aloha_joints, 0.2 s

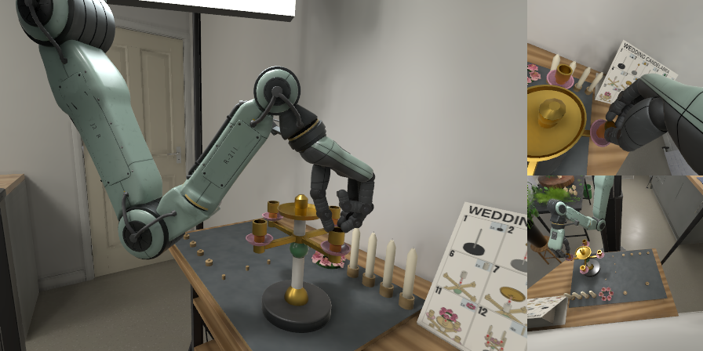R joints 46 17 127 13 -107 -13, 467 -315 1105, 1 -1 -100, 90 -43 1, 9, tips 19 41 148, 31 71 150, 8 68 147, -13 48 80. Torso joints 744. Base. Camera 79 -643 1277, 55 82 -18, 83 -55 3
[0.805, 0.290, 2.220, 0.224, -1.874, -0.227, 0.08, 0.019, 0.041, 0.148, 0.031, 0.071, 0.150, 0.008, 0.068, 0.147, -0.013, 0.048, 0.080, 0.744, 0.000, 0.000, 0.000]

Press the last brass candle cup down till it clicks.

[0.804, 0.266, 2.186, 0.224, -1.838, -0.232, 0.10, 0.020, 0.041, 0.149, 0.031, 0.071, 0.150, 0.009, 0.073, 0.150, -0.013, 0.048, 0.080, 0.743, 0.000, 0.000, 0.000]
